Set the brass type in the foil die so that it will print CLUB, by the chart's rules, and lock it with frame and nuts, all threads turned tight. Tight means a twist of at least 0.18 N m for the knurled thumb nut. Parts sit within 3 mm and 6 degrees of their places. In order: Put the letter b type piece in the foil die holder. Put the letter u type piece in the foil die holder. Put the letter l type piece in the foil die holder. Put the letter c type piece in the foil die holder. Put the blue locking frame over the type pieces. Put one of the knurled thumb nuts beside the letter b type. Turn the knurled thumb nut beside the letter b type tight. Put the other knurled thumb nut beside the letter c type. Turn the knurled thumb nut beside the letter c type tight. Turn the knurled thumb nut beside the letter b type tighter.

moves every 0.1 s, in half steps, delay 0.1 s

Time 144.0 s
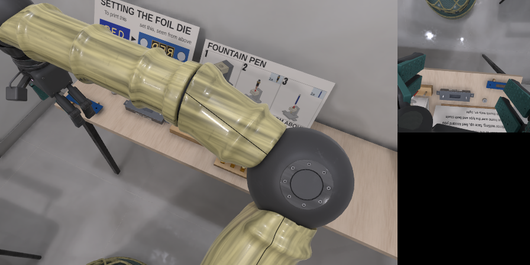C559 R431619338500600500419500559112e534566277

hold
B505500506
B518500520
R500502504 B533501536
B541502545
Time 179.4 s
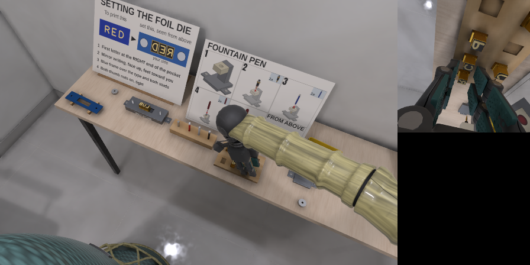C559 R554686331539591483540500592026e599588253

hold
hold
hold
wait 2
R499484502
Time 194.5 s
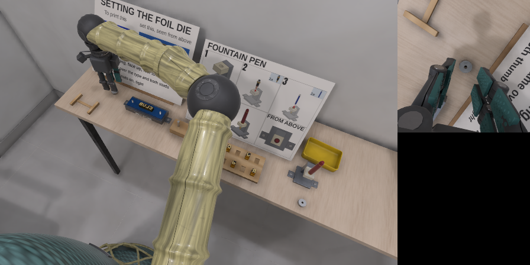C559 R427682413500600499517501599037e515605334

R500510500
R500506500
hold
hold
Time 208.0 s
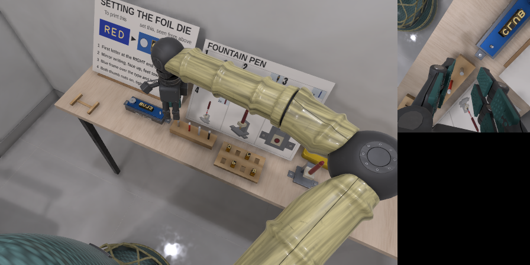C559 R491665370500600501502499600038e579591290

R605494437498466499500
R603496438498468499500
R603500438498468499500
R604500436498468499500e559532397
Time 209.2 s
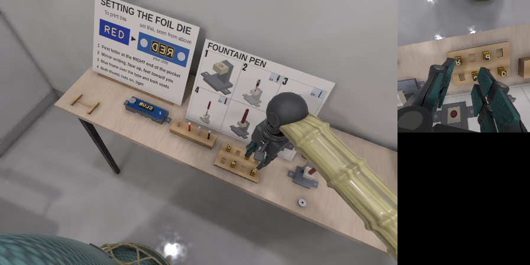C559 R559665329500600500434499575038e613608222

R600528439498470499500
R598534440499470497500
R592534443501470498500
R583534450500474500500
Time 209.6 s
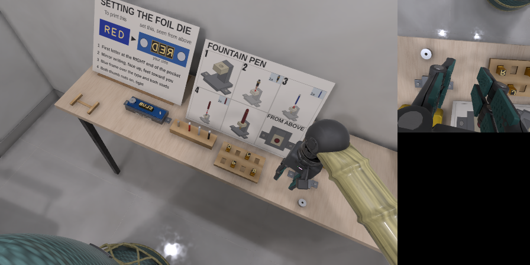C559 R580671316500600500418500558038e615618200

R569536457498478499500
R548540472499484497500
R526540485499492497500
R511532494
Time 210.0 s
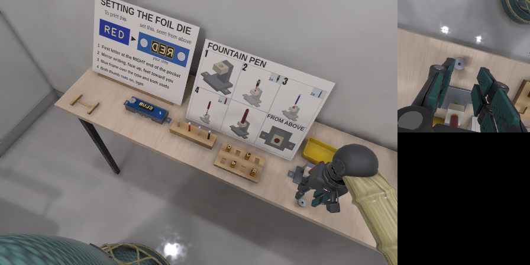C559 R596679306499600500410499543038e614624187

R503522499500498500500
R498512499
hold
R499500502
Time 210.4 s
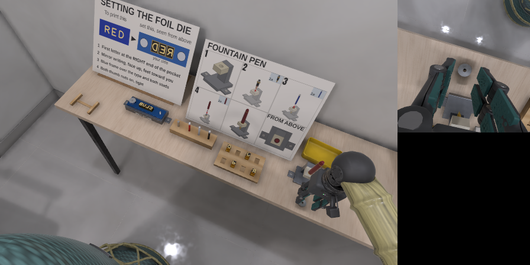C559 R597685305500600500409500541038e614626186

hold
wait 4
R497498501
hold
hold
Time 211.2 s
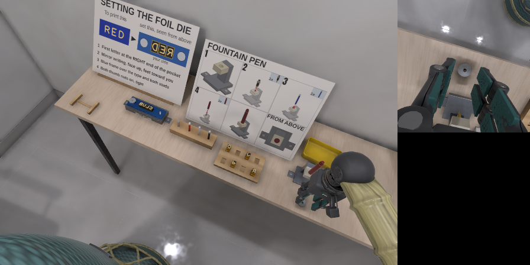C559 R597685305500600500409500541038e614626186

hold
R496506498500514500500
R496516498500526500500
R497524497500532500500
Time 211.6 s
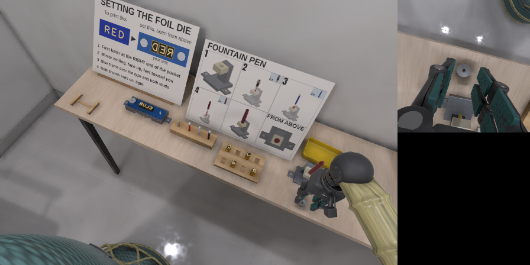C559 R597687305500600500413500550038e614626186

R497526497500534500500
R497524497500522500500
R498518499500508500500
R500510500
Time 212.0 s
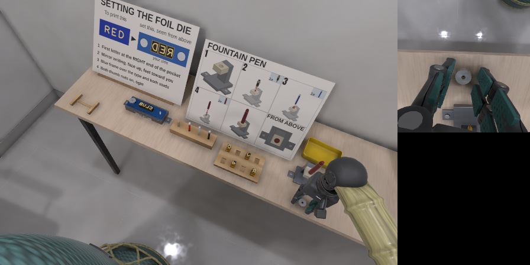C559 R597692305500600500423500563038e614627186

R500504500
hold
R497500501500500500462
hold
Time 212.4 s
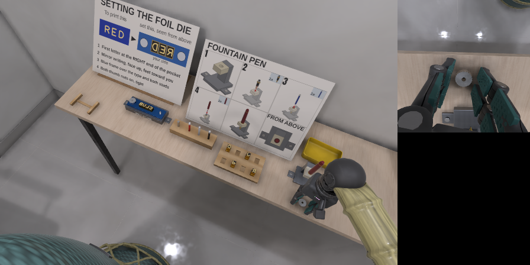C559 R597693305499600500423500563034e614627186

hold
hold
hold
hold
R500482500
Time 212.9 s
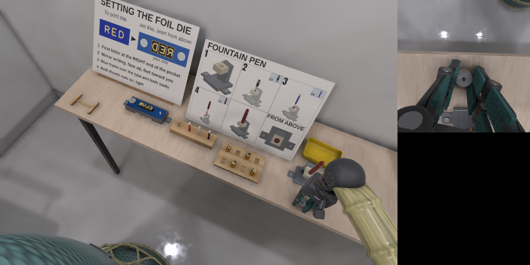C559 R597693305499600500423500563022e614627186

R497460501501502498500
R489432506e500490504
R477414514498506499500e502482520
R455418531497512501500e505470541
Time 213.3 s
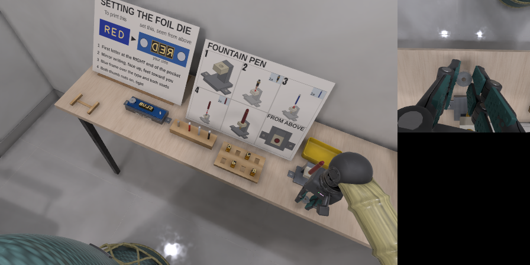C559 R595682305500600501424500564022e614626186

R431432548500516500500e505466567
R416444557500520500500e504460581
R408450562500524500500e501454589
R403458564500524500500e497454592
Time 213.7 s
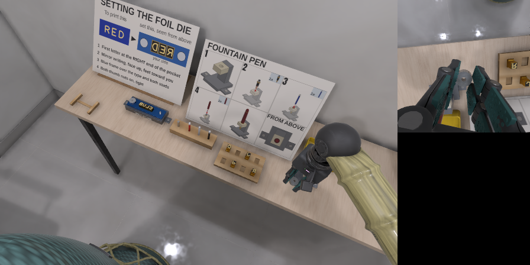C559 R580668316500600500433500574022e615618199

R400466565500524500500e493456597
R401476568499526502500e489460601
R399482569501526503500e483462605
R399490569502526501500e479466604
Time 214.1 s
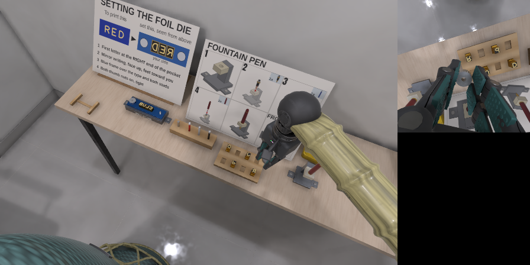C559 R556661332500600499450501587022e612606226

R397496568502526501500
R397500568502526501500
R399502569500526500500
R399502569500524500500
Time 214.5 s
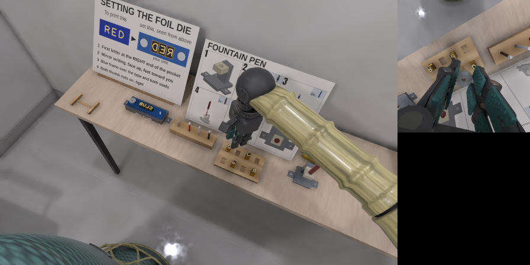C559 R534660347501600499469501595022e604598250

R399500569502524501500e451480605
R399504569502526501500
R401510568502526501500
R401516568502526501500
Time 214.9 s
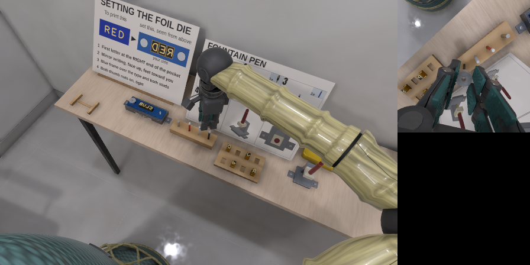C559 R512661362501600499487501599022e592594273

R399522567502526501500
R401528568502524501500
R406532566502524501500e430508586
R416536559502522501500e436518578
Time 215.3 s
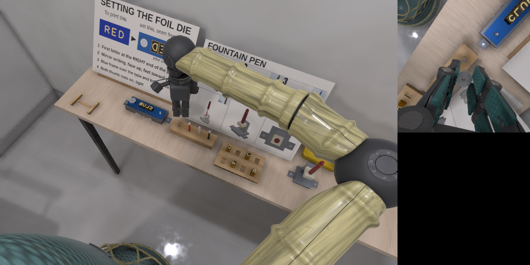C559 R493666374501600499504501600022e580592289

R428540549502518501500
R452542532502512501500
R475544518502506501500
R493536508
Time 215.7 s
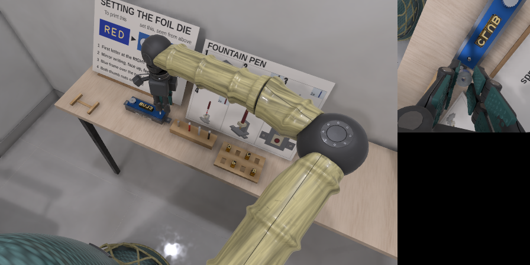C559 R479676384500600499516501599022e567597305

R498524504502502501500
R499512502
R500506500
hold
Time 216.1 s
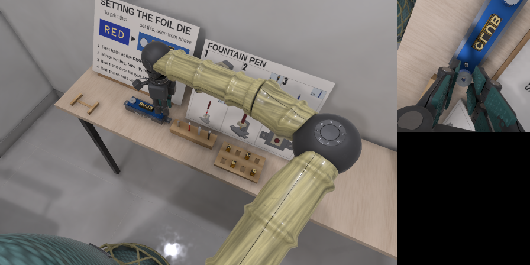C559 R479680384500600500517500599022e566598306

hold
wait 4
R501500498
hold
hold
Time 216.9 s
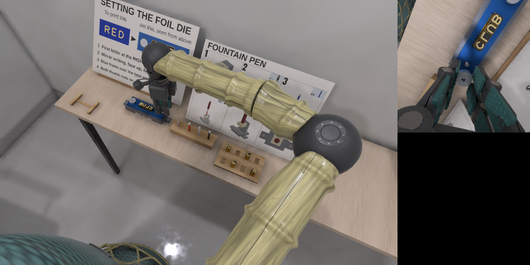C559 R479680384500600500517500599022e567598305

hold
R488506504
R478512506
R479516504
R488516502
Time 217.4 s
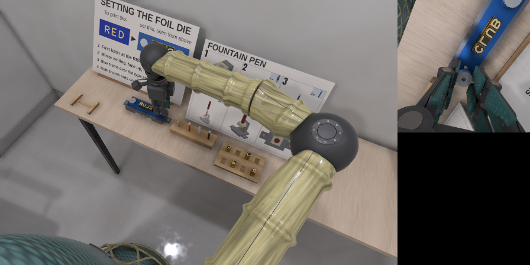C559 R477681385500600500517500599022e565599307

R496516500
R497512501
R499508502
R500504500500502500500
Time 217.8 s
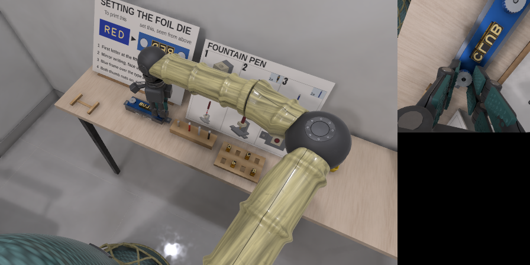C559 R475685385500600500517500599022e564601309

R500504500500520500500
R500504500500538500500
R500504500500548500500
R500504500500548500500
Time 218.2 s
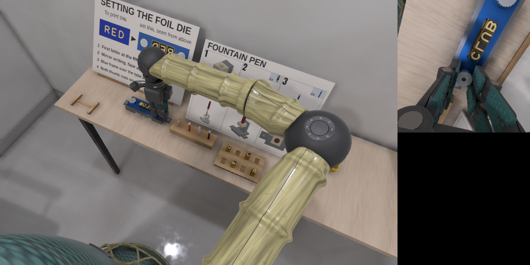C559 R475685385500600500535500594022e563599308

R500504500500546500500
R500504500500540500500
R500504500500524500500
R500504500500510500500
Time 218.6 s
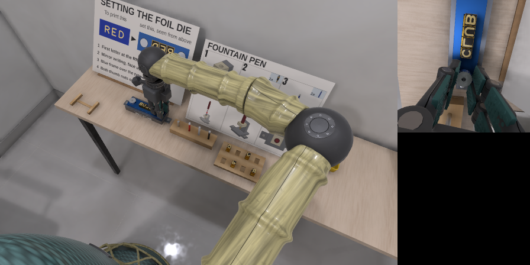C559 R475685385500600500562500579022e563597308

hold
hold
R500504500500500500510
R500504500500500500506
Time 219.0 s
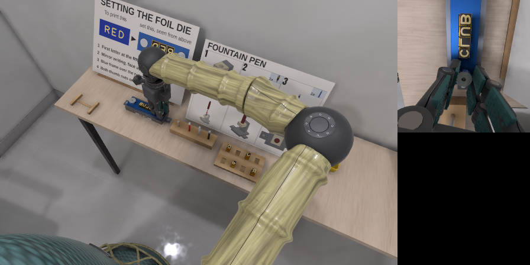C559 R475685385500600500563500577022e562596308

hold
hold
R500498500500498500500
R500496500500486500500
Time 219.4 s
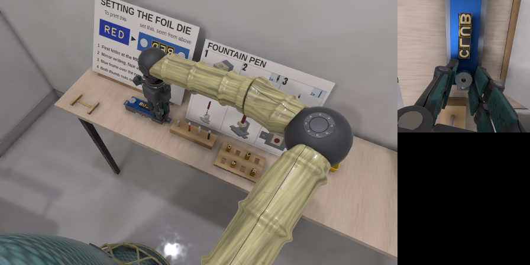C559 R475685385500600500563500577028e563597308

R501494498500472500500
R508496490500466500500
R518498482500468500500
R527500481500480500500
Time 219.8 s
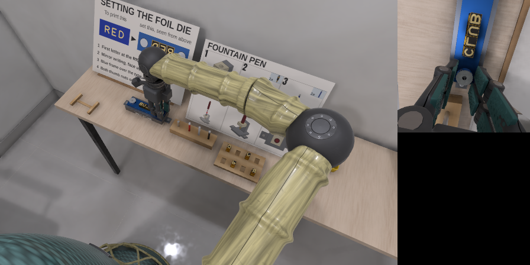C559 R477684384500600500547500589029e565598307

R529500482
R522500494
R510500508
R480500522
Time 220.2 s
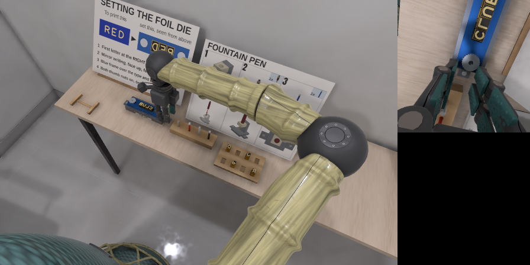C559 R482684382500600500541500591028e568598304

R452500528
R437500533e453510541
R440500530
R461500512
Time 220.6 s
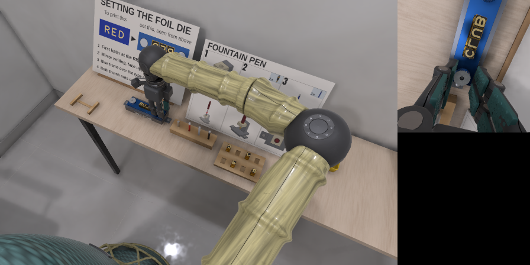C559 R472684387500600499541501591030e559600312

R483500493
R518500477
R548500472
R561500467
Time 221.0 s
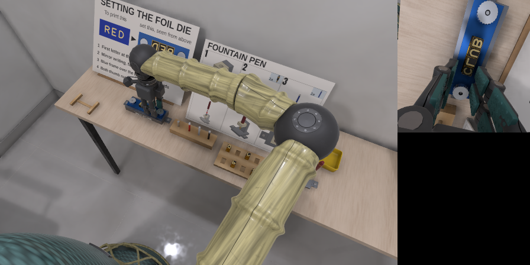C559 R472685386500600500541500591030e563599309

R558500469
R538500487
R515500506
R480500522
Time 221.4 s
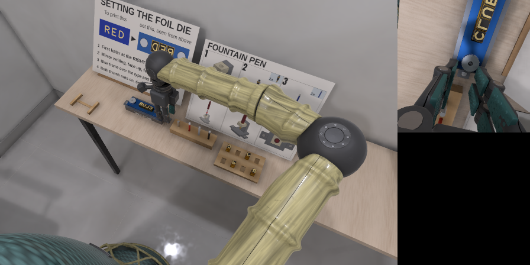C559 R482685382500600500541500591028e569599304

R452502528
R438500531
R440500530
R461500512
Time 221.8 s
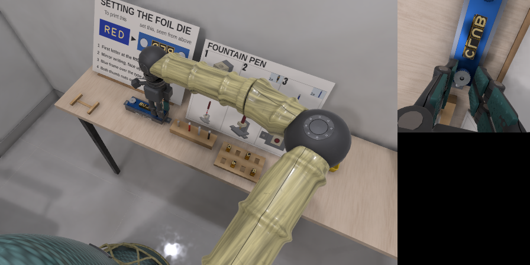C559 R474685386500600499541501591030e562599310

R485500494
R518500477
R546500471
R558500468
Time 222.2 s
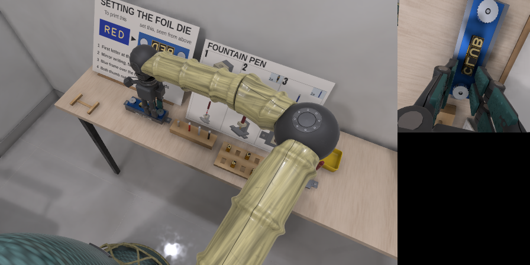C559 R472685386500600500541500591030e562598309

R558500469
R539500488
R515500506
R480500522
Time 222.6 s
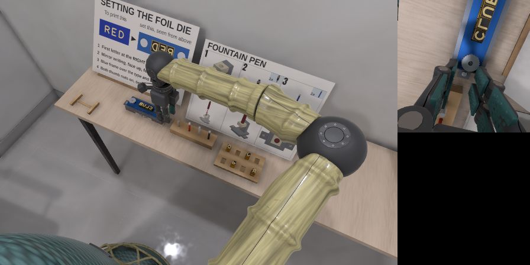C559 R482685382500600500541500591028e569598304

R452500528
R438500531
R440500530e454508538
R458500513
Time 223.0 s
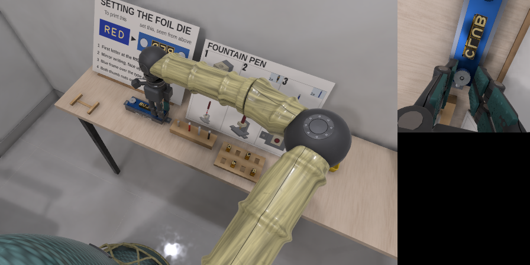C559 R472685387500600499541501591029e559599312

R483500493
R520500478
R548498472
R561498467
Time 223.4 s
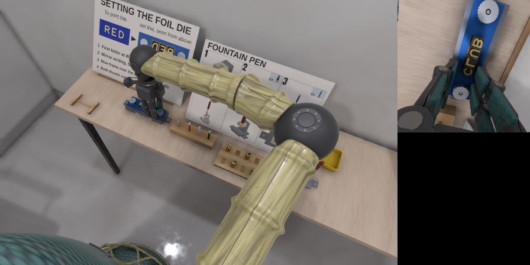C559 R471685386500600500541500591030e560599311

R558500468
R534500479
R511500489
hold
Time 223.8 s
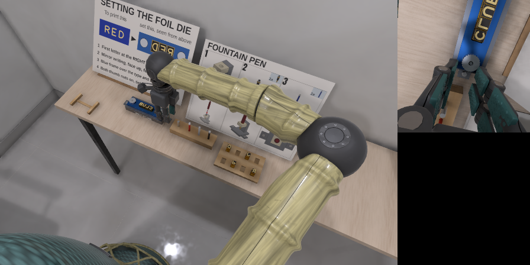C559 R482685381500600500542500591029e569598304

hold
R502500505
R501500513
R486500518
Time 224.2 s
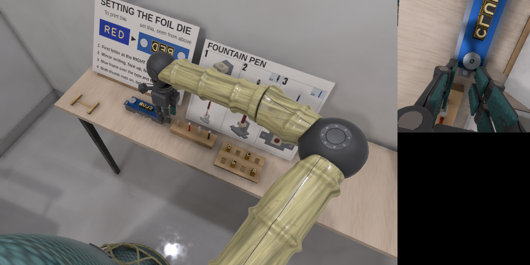C559 R482685382500600500542500591028e569599304

R470500520
R461500523
R459500520
R474500507
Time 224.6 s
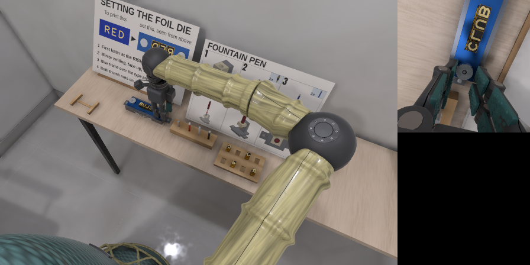C559 R477685385500600499541501591030e564599308

R487500490
R509500482
R530500480
R538500476
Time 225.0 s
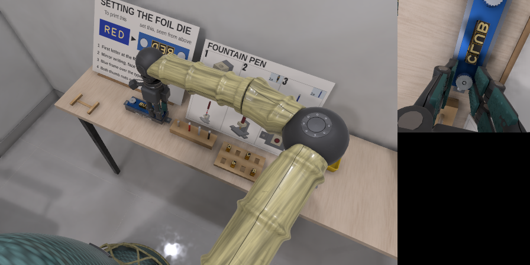C559 R475685385500600500541500591030e563598309

R537500478
R523500486
R508498490
hold
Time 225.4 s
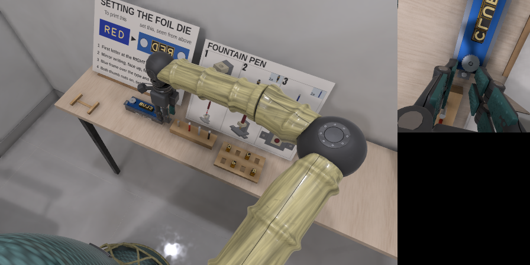C559 R482685381500600500542500591030e569598304

hold
R492500503498498499503
R485498511
R483500515500488500500
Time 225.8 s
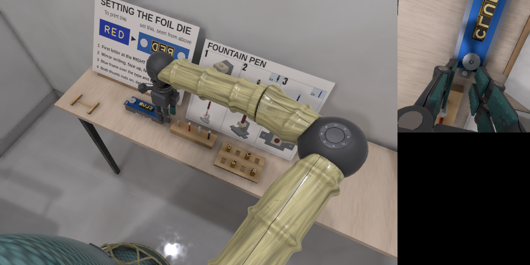C559 R481685382500600500541500591033e567598305

R488500513500472500500
R494500509500450500500
R499500508500432500500e504526506
R500500511500418500500
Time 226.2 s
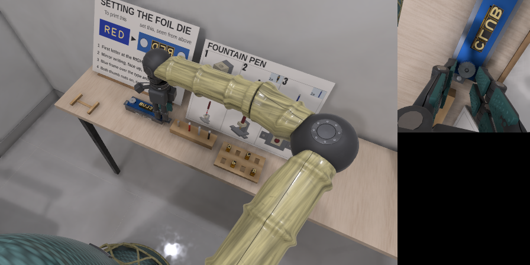C559 R479685384500600500522500598033e566600307

R500500511500410500500
R496500509500410500500
R494500510500410500500
R493500508500416500500
